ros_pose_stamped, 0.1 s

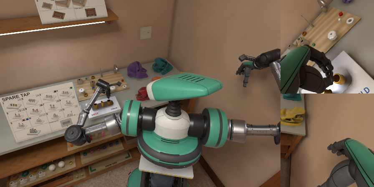R 331 -372 388, 0 0 -100, 100 0 0, 96, tips 15 -12 123, 21 106 124, 4 106 125, -13 107 122, -28 104 102. L 356 450 113, 1 0 -100, -93 -36 -1, 9, tips 15 -36 123, 24 -59 124, 6 -62 125, -10 -43 56, -22 -42 51. Base. Camera -492 74 920, 75 12 -66, 16 -99 0
right_pose: {position: {x: 0.3307, y: -0.3716, z: 0.3876}, orientation: {x: 0.707, y: 0.707, z: -0.001, w: 0.001}}
right_gripper: {position: 0.0960}
right_thumb: {thumb_x: 0.0150, thumb_y: -0.0121, thumb_z: 0.1231}
right_index: {index_x: 0.0211, index_y: 0.1057, index_z: 0.1242}
right_middle: {middle_x: 0.0040, middle_y: 0.1063, middle_z: 0.1253}
right_ring: {ring_x: -0.0125, ring_y: 0.1067, ring_z: 0.1216}
right_little: {little_x: -0.0282, little_y: 0.1044, little_z: 0.1022}
left_pose: {position: {x: 0.3561, y: 0.4497, z: 0.1134}, orientation: {x: -0.824, y: 0.566, z: -0.004, w: 0.002}}
left_gripper: {position: 0.0094}
left_thumb: {thumb_x: 0.0153, thumb_y: -0.0359, thumb_z: 0.1232}
left_index: {index_x: 0.0239, index_y: -0.0588, index_z: 0.1244}
left_middle: {middle_x: 0.0063, middle_y: -0.0618, middle_z: 0.1251}
left_ring: {ring_x: -0.0099, ring_y: -0.0425, ring_z: 0.0561}
left_little: {little_x: -0.0216, little_y: -0.0415, little_z: 0.0508}
base: {forward: 0.0000, left: 0.0000, turn_left: 0.000}

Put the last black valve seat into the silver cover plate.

right_pose: {position: {x: 0.3309, y: -0.3715, z: 0.3877}, orientation: {x: 0.707, y: 0.707, z: -0.001, w: 0.001}}
right_thumb: {thumb_x: 0.0149, thumb_y: -0.0120, thumb_z: 0.1231}
left_pose: {position: {x: 0.3547, y: 0.4497, z: 0.1101}, orientation: {x: -0.824, y: 0.566, z: -0.003, w: -0.001}}
left_gripper: {position: 0.0000}
left_thumb: {thumb_x: 0.0153, thumb_y: -0.0409, thumb_z: 0.1222}
left_index: {index_x: 0.0228, index_y: -0.0588, index_z: 0.1244}
left_middle: {middle_x: 0.0058, middle_y: -0.0566, middle_z: 0.1226}
left_ring: {ring_x: -0.0100, ring_y: -0.0419, ring_z: 0.0566}
left_little: {little_x: -0.0209, little_y: -0.0408, little_z: 0.0514}
